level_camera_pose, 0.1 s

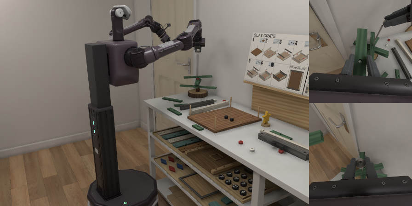R 325 300 2234, 14 71 69, 98 0 -20, 22. L 150 268 2319, 70 71 4, 6 0 -100, 29. Base. Camera 668, -1 30 95, 100 4 0
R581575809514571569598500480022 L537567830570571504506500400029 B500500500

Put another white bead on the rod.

R581576811514571569598500480000 L537567830570571504506500400000
